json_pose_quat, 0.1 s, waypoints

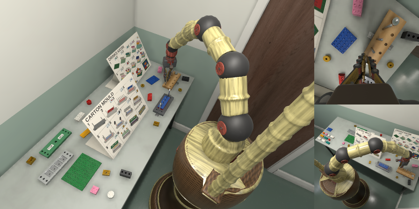R 575 -429 78, -1 0 -100, -75 -66 1, 7. Base. Camera 99 542 993, 31 -58 -75, -81 -58 11
{"arm": {"position": [0.575, -0.429, 0.078], "rotation": [0.003, 0.912, -0.410, -0.002], "gripper": 0.007}, "base": [0.000, 0.000, 0.000]}

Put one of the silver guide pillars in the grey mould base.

{"arm": {"position": [0.576, -0.428, 0.094], "rotation": [0.000, 0.912, -0.410, 0.002], "gripper": 0.000}}
